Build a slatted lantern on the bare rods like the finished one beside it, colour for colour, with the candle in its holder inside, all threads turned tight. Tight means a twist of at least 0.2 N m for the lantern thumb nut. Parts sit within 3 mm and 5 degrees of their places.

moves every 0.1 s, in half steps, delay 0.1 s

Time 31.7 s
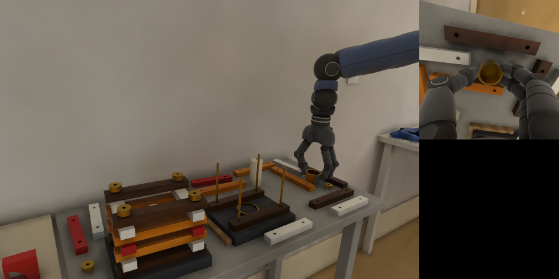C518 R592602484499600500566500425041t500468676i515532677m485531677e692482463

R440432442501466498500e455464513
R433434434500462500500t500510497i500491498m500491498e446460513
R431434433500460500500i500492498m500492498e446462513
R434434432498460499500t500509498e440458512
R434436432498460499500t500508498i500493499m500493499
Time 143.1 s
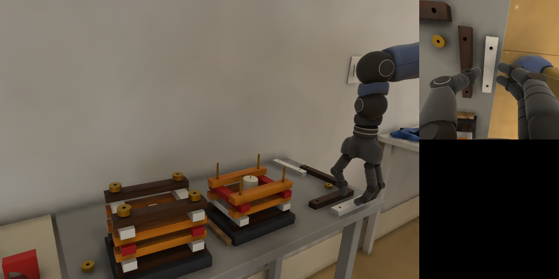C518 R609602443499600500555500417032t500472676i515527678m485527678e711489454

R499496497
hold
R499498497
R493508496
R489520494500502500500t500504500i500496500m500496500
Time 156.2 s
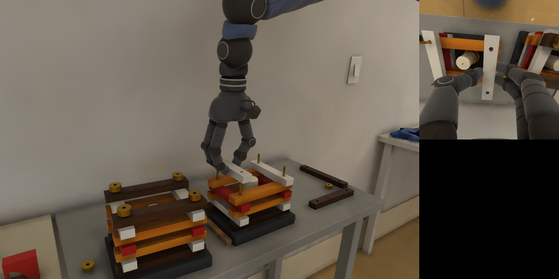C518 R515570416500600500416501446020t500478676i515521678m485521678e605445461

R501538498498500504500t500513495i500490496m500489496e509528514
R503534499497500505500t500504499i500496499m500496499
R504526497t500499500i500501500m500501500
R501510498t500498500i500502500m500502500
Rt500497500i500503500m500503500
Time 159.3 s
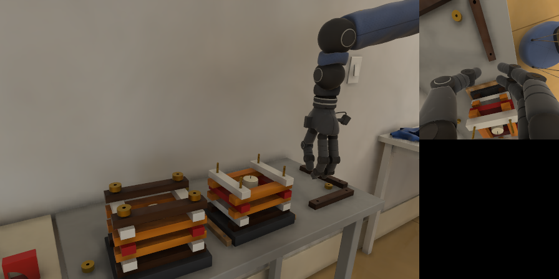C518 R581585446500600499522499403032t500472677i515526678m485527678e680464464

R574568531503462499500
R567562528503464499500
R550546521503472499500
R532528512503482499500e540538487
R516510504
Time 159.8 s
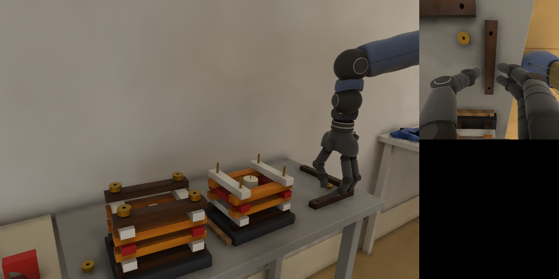C518 R598602454500600500551500414032t500472677i515526678m485527678e698479460

R505502498
hold
R499496497500500500500
hold
R499498497
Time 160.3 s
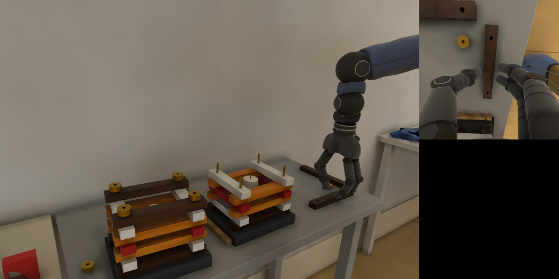C518 R599603454500600500553500415032t500472677i515526678m485527678e700482459

R499510497e502514501
R499522497t500504500i500496500m500495500e504522502
R501526498t500505500i500495500m500494500e502524501
R501522498t500505500i500495500e504518500
R501510498t500505500i500495500m500495500e505514498
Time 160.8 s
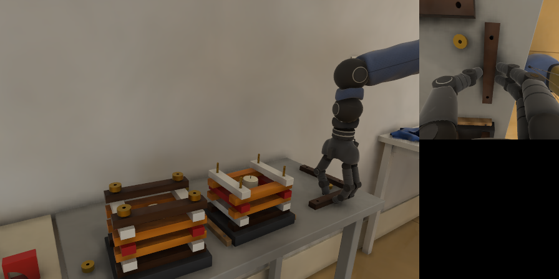C518 R599608454500600500553500415025t500476677i515523678m485523679e699485460

Rt500505498i500497499m500496498
Rt500514495i500490497m500489496
Rt500522490i500484493m500483493
R499496497t500520491i500485494m500484494
R496482495t500520492i500484494m500483494
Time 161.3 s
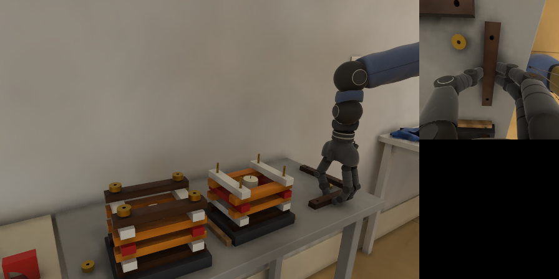C518 R599609454500600500553500415020t500478676i515521678m485521678e700486460

R490464493t500520492
R478442486t500521492i500483494m500482494
R465426477
R454416472
R450412470500500500500e458454512
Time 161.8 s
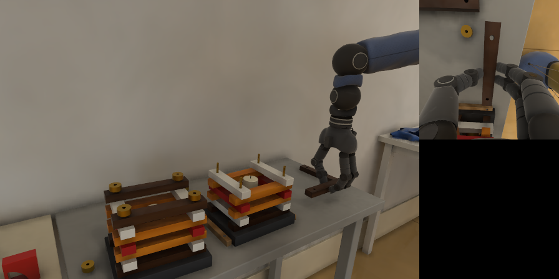C518 R593595451500600500553500415020t500478676i515521678m485521678e697483461

R449410469t500519492i500484495m500483494
R446408470
R447412468t500518492i500485494m500484494
R443416466t500518493i500485495e444442507
R431434460i500486495e426422504
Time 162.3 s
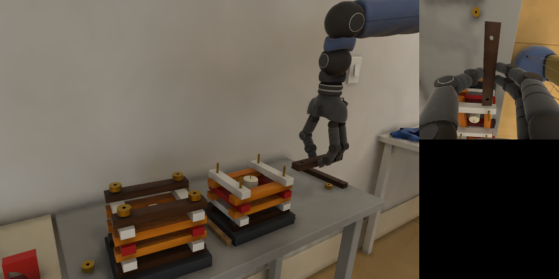C518 R579572443500600501553501415020t500478676i515521678m485521678e684470464

R417454455t500517493m500485495e408424504
R410476451e397446508
R408492448e394466509
R408498448499498502500e393476506
R408498448e398478501
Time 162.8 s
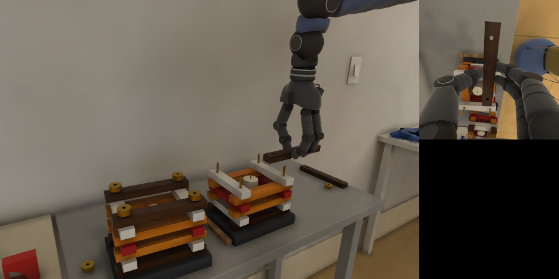C518 R556564431501600501553500415020t500478676i515521678m485521678e656451466

R413498451501500503500
R422498455
R440498464
R461498475
R483496489
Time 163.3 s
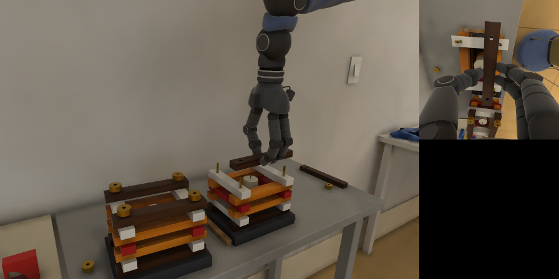C518 R535564421500600501553501415020t500478676i515521678m485521678e629446465

R496496495
hold
hold
R507502486e506500501
R513506475
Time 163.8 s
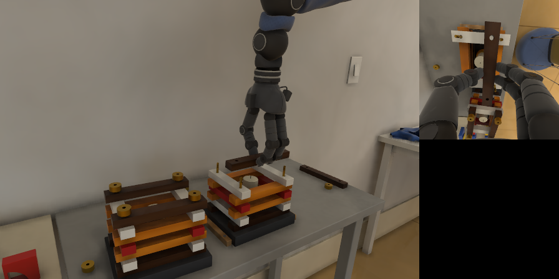C518 R534564420499600501553501415020t500478676i515521678m485521678e626446465

R514508473
R512512477
R507514486
R504514493
R500520496
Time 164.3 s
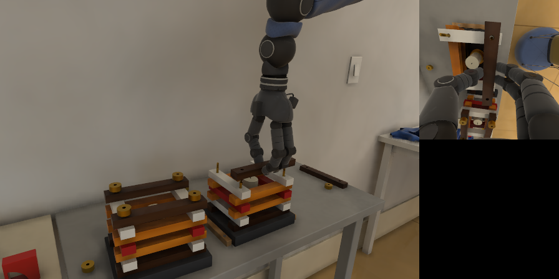C518 R537568415499600501553501415020t500478676i515521678m485521678e625447465

R499528497t500513495i500489496m500489496
R498528499496500498500t500504499i500496499m500496499
R500522500495500497500t500499500i500501500m500501500
R500510500496500498500t500498500i500502500m500502500
Rt500497500i500503500m500503500
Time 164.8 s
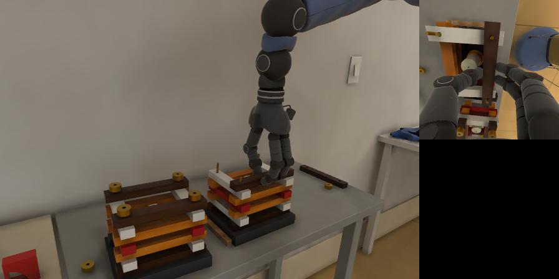C518 R537575415501600499553498415023t500476677i515522678m485522678e624452467

Rt500497500i500504500m500504500
Rt500497500
Rm500503500
R501494498
R501482498t500499500i500501500e510490498
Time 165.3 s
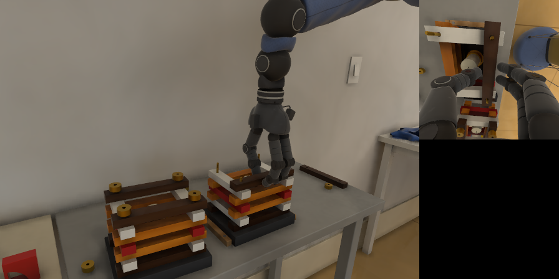C518 R537575415501600498553498415031t500473676i515526678m485527678e624452467

R505466503500504500500e520482497
R521454520500514500500e548482498
R540452541500524500500
R556466562500534500500
R565484574500540500500
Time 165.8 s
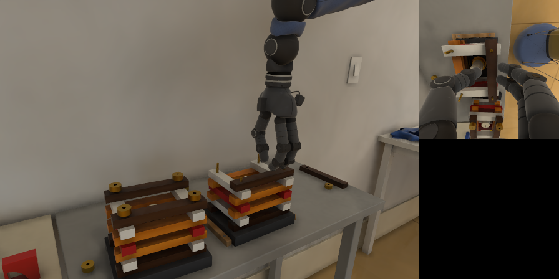C518 R543566422500600498542498409033t500472677i515527678m485527678e634448466

R568496578501544498500e605526505
R568504578501544498500e597530500
R565518574503542499500e590540499
R564532571503542499500e586548499
R563542571503542499500e578550497
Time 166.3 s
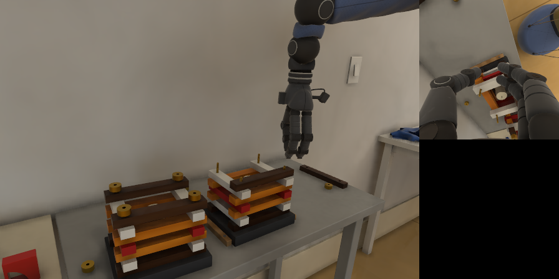C518 R561568443499600498503498400033t500472677i515527678m485527678e661456467

R561544570503540499500e570550496
R561546570503538499500e569548493
R562544568503538499500e568546490
R564544569503540499500e560546488
R561544570503540499500e558542487
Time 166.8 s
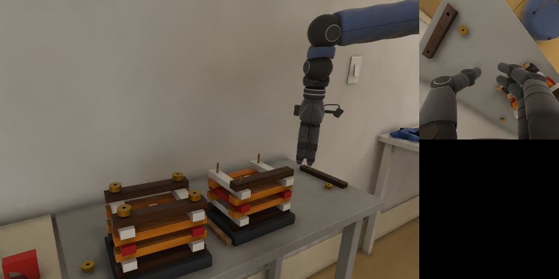C518 R578581463499600499465498406033t500472677i515527678m485527678e681469465

R561546570503540499500e557540486
R561546570503538499500e548538486
R561544570503538499500e543534486
R560544567503538499500e543534486
R557540563502538501500e539530486
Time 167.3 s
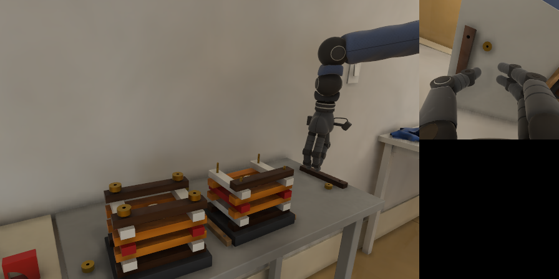C518 R596596484500600499431499428033t500472677i515527678m485527678e697481460

R553536559502534501500
R541528543503526499500
R524516528503516499500
R510504512503508499500
R504498502
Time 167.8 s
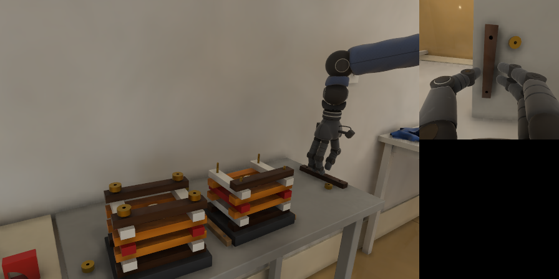C518 R606603495500600500417499444033t500472677i515527678m485527678e702485459

hold
hold
R498510495
R498522495t500504500i500495500m500495500
R500526496t500505500m500494500
R499520497t500505500i500495500
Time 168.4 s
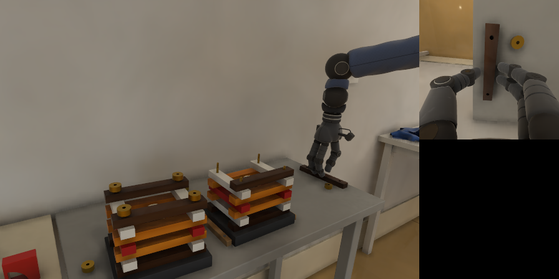C518 R606606495500600500417500444032t500472677i515526678m485526678e701485459

R499510497t500505500i500495500m500495500
Rt500504499i500496499m500496499
Rt500514495i500489496m500489496
R501498498t500522490i500483493m500482493
R499494497t500519491i500485494m500485494
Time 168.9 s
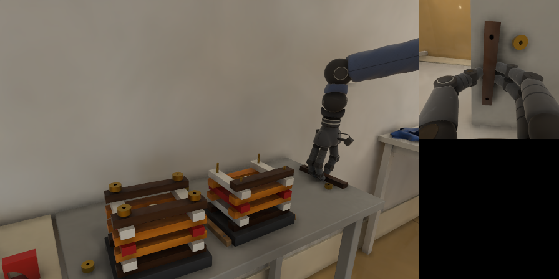C518 R606609495500600500417500444021t500477676i515521678m485521678e701486459

R496480495500498500500t500519492i500485495m500484494
R488464489500494500500t500519492
R466452474500482500500t500520492i500483494m500483494
R442446459500470500500
R426442451501462498500
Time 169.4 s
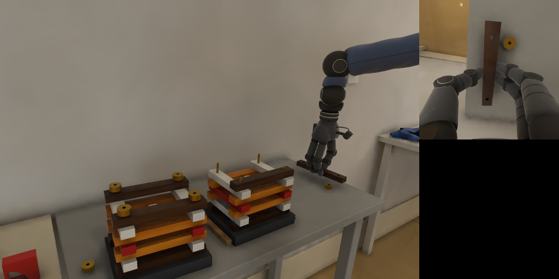C518 R600601491499600500423500436020t500478676i515521678m485521678e700484460

R419442447501460498500e442464522
R417442446498458499500e435460521
R418442444498458499500e432458519
R418442444500458500500e428460517
R418442444500458500500e432460514
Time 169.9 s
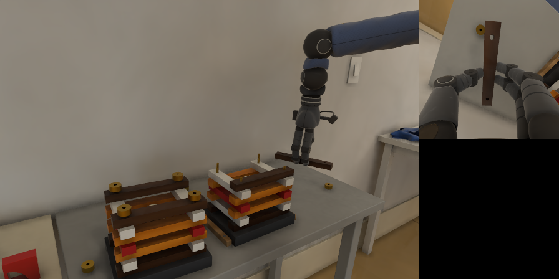C518 R579586478500600501453501412020t500478676i515521678m485521678e684474465

R418442444500456500500e427458512
R420444445500458500500e426460509
R417442446499458502500e427460505
R418444444497458501500e425454502
R418448444500458500500e418434494
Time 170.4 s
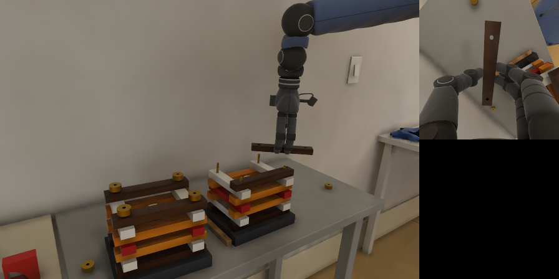C518 R554570462500600501495501400020t500478676i515521678m485521678e658459468

R415454443500456500500e411434490
R412470439500454500500e408454491
R410486440500452500500e406476494
R413496442500454500500e407484493
R420496445499458502500e417488491
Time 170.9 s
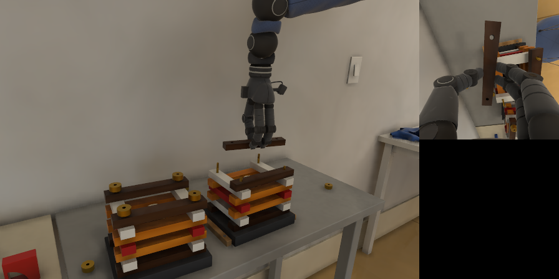C518 R533564449500600501534501406020t500478676i515521678m485521678e637447466

R441498458499468502500e441492492
R461496471499480502500
R483496485499490502500
hold
R501496498
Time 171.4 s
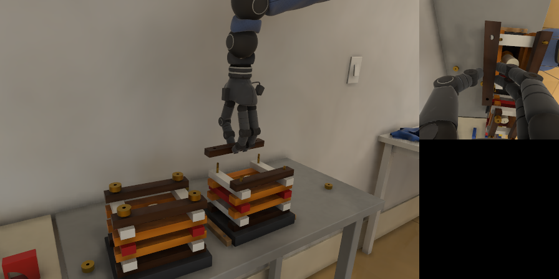C518 R521564441500600500554500416020t500478676i515521678m485521678e621444463

R499496497
hold
hold
R507500486
R513506475
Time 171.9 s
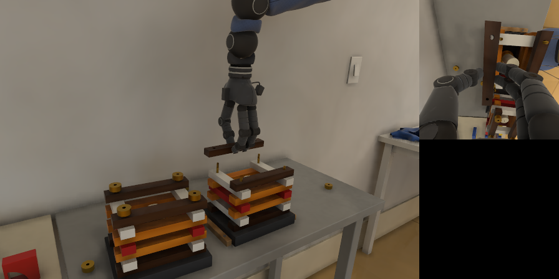C518 R521565440500600500554500416020t500478676i515521678m485521678e622444464

R514510473502500501500
R509512478
R506512485
R501514494
R501520498
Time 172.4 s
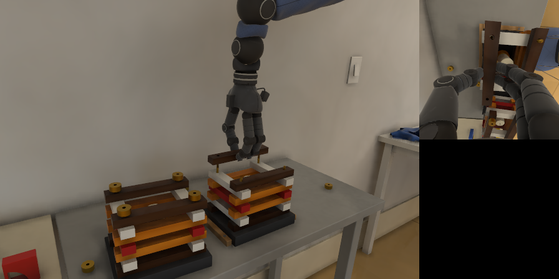C518 R523568436499600501554501416020t500478676i515521678m485521678e622446464

R501528498498500499500t500515495i500487496m500487496
R499526497496500498500t500505499i500496499m500495499
R498520499495500497500t500499500i500501500m500501500
R501510498t500498500i500502500m500502500
Rt500497500i500503500m500503500
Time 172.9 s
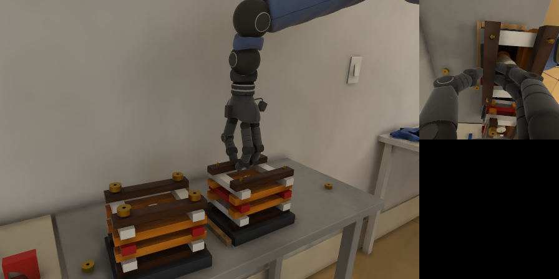C518 R523575436501600498554498416024t500476676i515522678m485522678e620450466

Rt500497500i500504500m500504500
R499498497i500503500
Rm500503500
Rt500499500i500501500
R501488498t500499500i500501500e497494496
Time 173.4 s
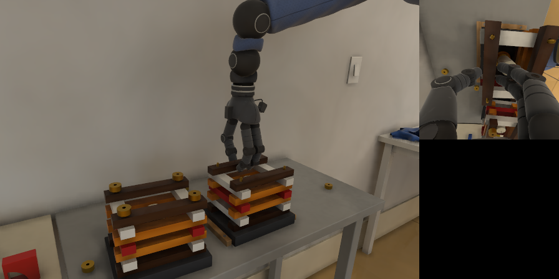C518 R523575436501600498554498416030t500473676i515526678m485526678e620451466

R504474497501498498500t500499500e505484496
R516460504500492500500i500499500m500499500e522482496
R537452515500482500500i500499500
R560458527500470500500
R581474535502458501500
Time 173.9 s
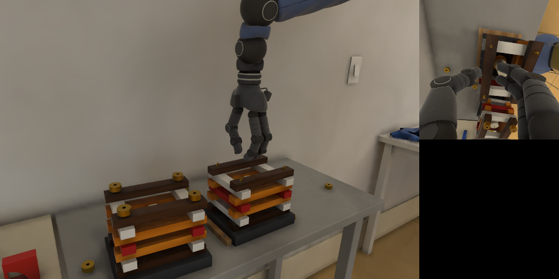C518 R529567439501600498562498421031t500472676i515526678m485526678e626446465

R592492541503452499500e597506505
R591502542501452498500e593512503
R587516540501454498500e590524504
R584532539503456499500e586534504
R581546535503458499500e579544505
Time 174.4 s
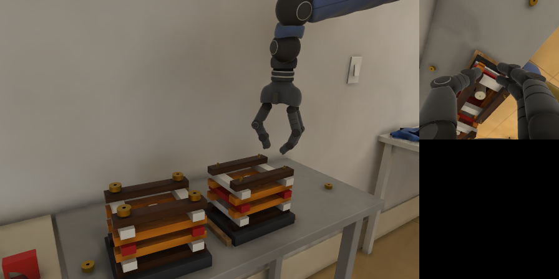C518 R553568450501600499589499455031t500472676i515526678m485526678e651448465

R579552534501460498500e577548504
R578552536500460500500e575546498
R578552536502460501500e580544494
R578552536502460501500e578556493
R579554534503460499500e582576493
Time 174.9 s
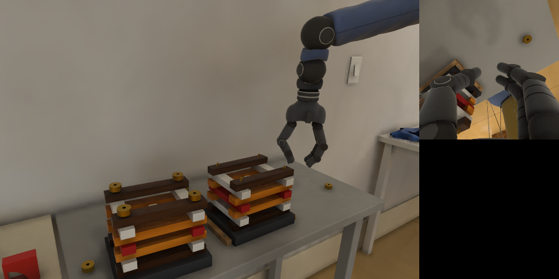C518 R576584461500600499600500496031t500472676i515526678m485526678e678463465

R578554536503460499500e582574489
R578554536502460501500e579568482
R573550533502462501500e578570480
R570546530503464499500
R560538524503470499500
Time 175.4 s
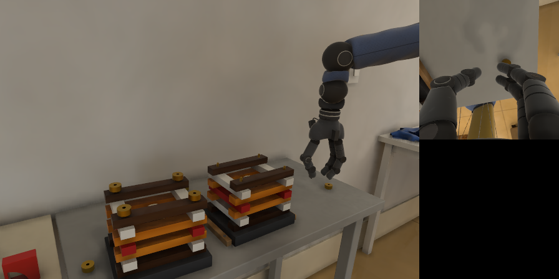C518 R595598470500600500596500529031t500472676i515526678m485526678e695478461

R541526517500478500500e542538484
R523514507500488500500e521530490
R510504503
hold
hold
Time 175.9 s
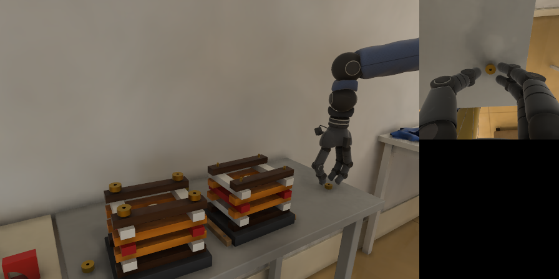C518 R603603474500600500591500542031t500472676i515526678m485526678e704486457

hold
R499510497
R502522496t500504500i500496500m500495500
R502524496t500511500i500495500m500494500
R502520496i500495500m500494500
R499510497t500505500i500495500m500494500
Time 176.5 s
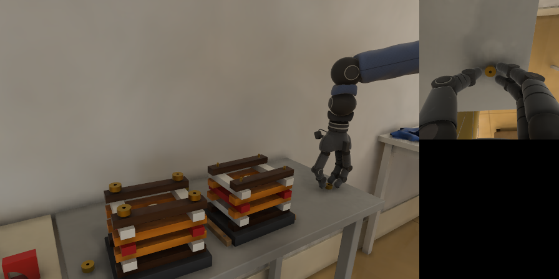C518 R603608474500600500591500542021t500478677i515522678m485522678e703487458

R499502497t500499500i500495500m500495500
Ri500498500
Rt500510497i500494498m500494498
R497500496500498500500t500519492i500489495m500489495
R492486494500494500500t500524490i500485494m500486494
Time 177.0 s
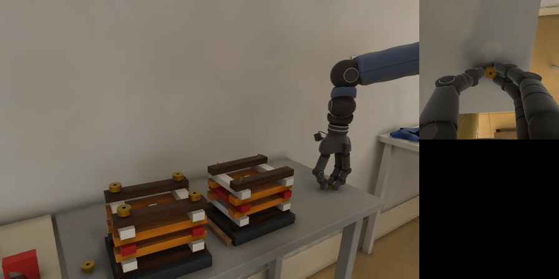C518 R603609474500600500591500542014t500482676i515519678m485518678e703487458

R483468489502490501500t500519491
R460448477502476501500t500518493
R439438466500462500500t500516493i500486495
R422434460500452500500m500487495e431456525
R416434459500448500500t500515493i500487495e426452525
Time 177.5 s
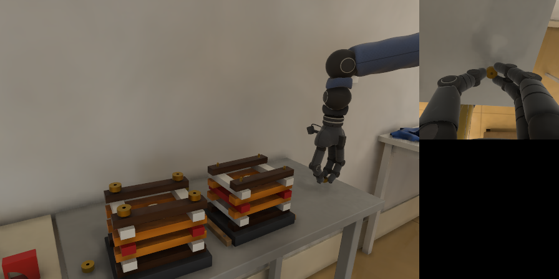C518 R593598469500600500579500561011t500484676i515519678m485518678e693480462

R416432459500446500500t500515494m500488496e424450521
R416434457498446499500t500514494i500488496
R416434457498446499500
R416434457500446500500
R415434456500446500500m500489496e421448509
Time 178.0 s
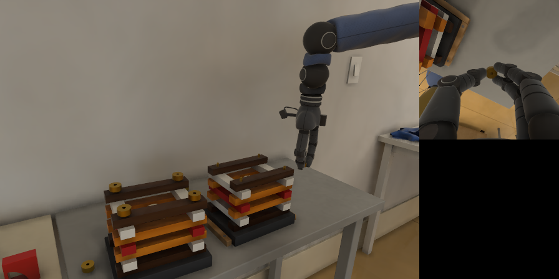C518 R570581458500600500539500592012t500484676i515519678m485518678e671466467

R415436456500448500500t500513495i500489496e419442503
R416442457500448500500e415428494
R424450461500450500500e422430489
R440466469499462502500
R459484479499474502500
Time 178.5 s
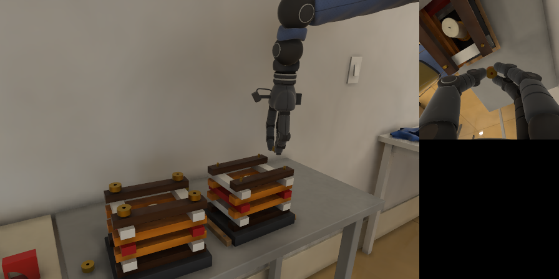C518 R550567449500600501495499600012t500484676i515519678m485518678e651451466

R481494488500486500500
hold
R499498497499500502500t500512495m500490496
Ri500490496
R497498496
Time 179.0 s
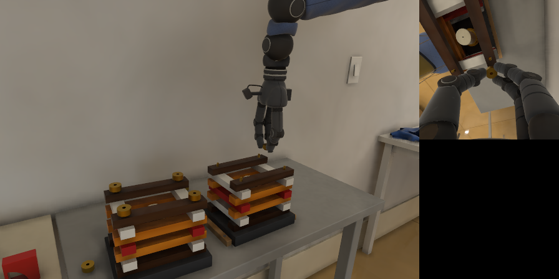C518 R544565446500600500482500598012t500484676i515519678m485518678e645448466

R488498494
R476502490
R474506489
R478508491
R488504494
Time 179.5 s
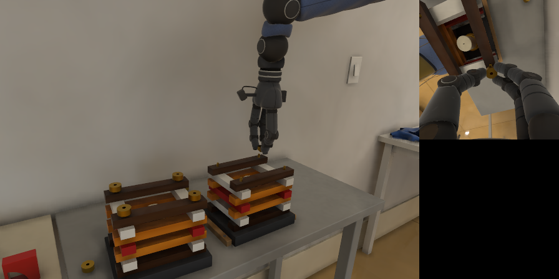C518 R539567445500600500483500598012t500484676i515519678m485518678e639449466

R498500495
hold
hold
R499500497
R499504497
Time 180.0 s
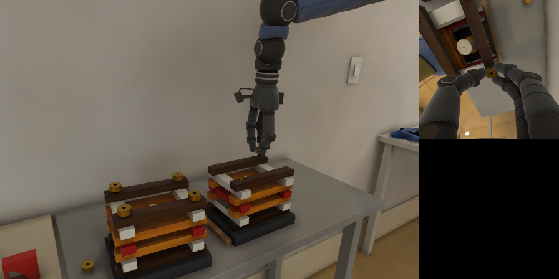C518 R538568444499600500483500598012t500484676i515519678m485518678e639449466

R501504498
R502502496
Rt500513494i500489496m500489496
R499498497
hold
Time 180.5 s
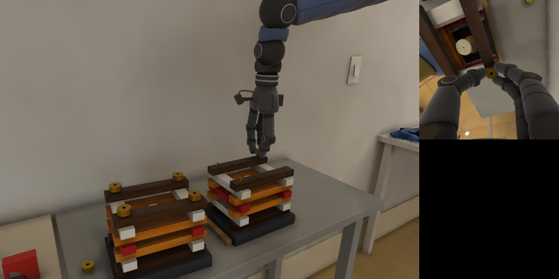C518 R538569444500600500483500598012t500484676i515519678m485518678e639450467

hold
R501502498t500514494i500488496
R501504498
R499502497t500515494
Ri500489496
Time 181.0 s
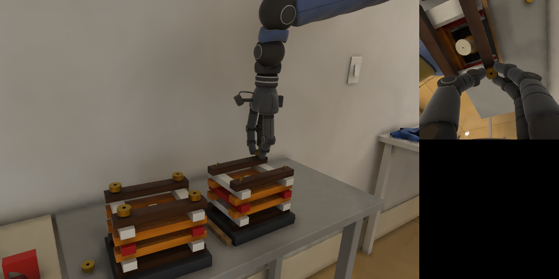C518 R538570444499600500482500598012t500484676i515518677m485517677e639450467

R501500498
hold
R501500498500506500500t500513495i500490497m500490497
R499500497500540500500t500512495i500491497m500491497e497504501
R498500499498576499500t500510496i500493498m500493498
R498500499498592499500
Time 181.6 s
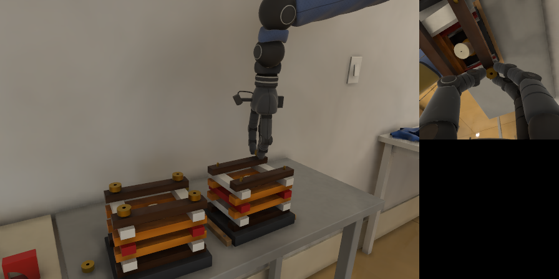C518 R538570444500600500511500599012t500483676i515518677m485518677e638451467

R498500499500596500500t500509497i500494498m500494498e500516504
R498502499500598500500
R500500500500598500500t500509497e502516505
R500500500500596500500i500495498
R501502498500596500500t500509497m500495499e503518506
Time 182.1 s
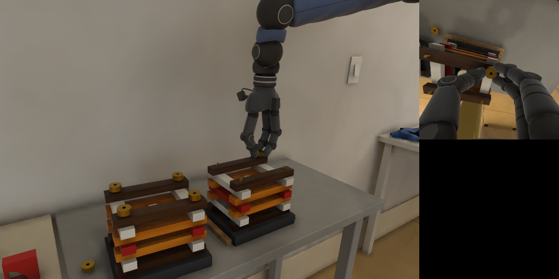C518 R537570445500600500584500554012t500483676i515518677m485518677e638454468

R503502499497598501500t500508497e507514504
R503500499497598501500i500495499
R503500499500596500500
R504502497500596500500e504516505
R504502497498598499500
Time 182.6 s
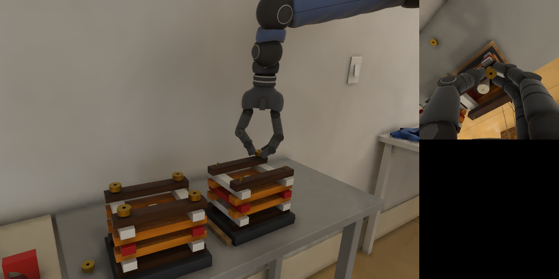C518 R537570445499600500597501476013t500482676i515518677m485517678e639456469

R504500497498598499500t500508497i500497499m500496499
R504500497498596499500m500497499e503514504
R505500496500596500500t500508497
R505500496500596500500
R505500496498596499500e507514504
